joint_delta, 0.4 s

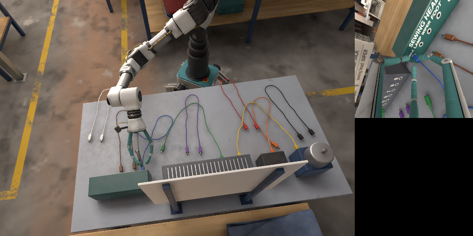R joints -42 40 92 85 -117 61 -8, 173 -943 79, 45 -65 -62, -35 51 -79, 28, tips 0 -19 199, 18 11 200, -18 11 200. Torso joints 220. Base. Camera 506 -1121 1039, -27 40 -87, 88 47 -6

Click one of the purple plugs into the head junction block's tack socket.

R472478520675457603657499t500500500i500500500m500499500 B500500500
